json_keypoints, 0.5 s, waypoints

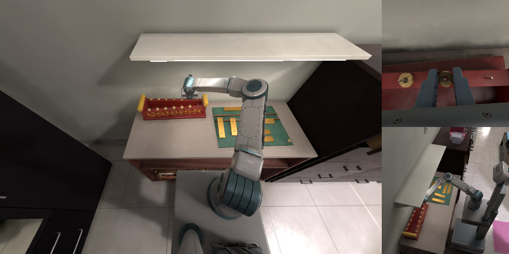R 724 165 118, 51 2 -86, 5 -100 0, 19. Base. Camera -5 151 776, 57 0 -82, 1 -100 0
{"arm": {"points": [663.5, 161.8, 221.3, 723.4, 184.3, 117.8, 725.5, 144.9, 118.0]}, "base": [0.0, 0.0, 0.000]}

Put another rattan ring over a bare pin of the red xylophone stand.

{"arm": {"points": [662.6, 161.9, 211.5, 722.5, 183.0, 108.1, 724.5, 146.3, 108.3]}}
